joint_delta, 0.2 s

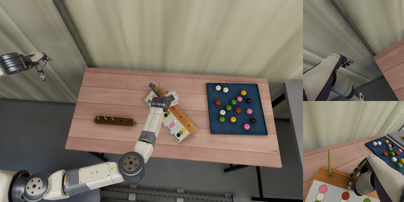R joints 85 81 -99 64 79 -41 56, 550 -716 82, 25 19 -95, 52 -85 -3, 6, tips 15 30 125, 16 58 127, 6 44 69, -10 41 61, -22 40 55. L joints 110 -1 -90 69 -106 84 -109, 616 -108 306, 0 0 -100, -100 0 0, 96, tips 15 12 123, 21 -106 124, 4 -106 125, -13 -107 122, -28 -104 102. Torso joints 642. Base. Camera 56 -646 1151, 41 2 -91, 0 -100 -2

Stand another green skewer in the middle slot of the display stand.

R500500500500500500500505t500500500i500506499m500500504r500499503l501499503 B500500500
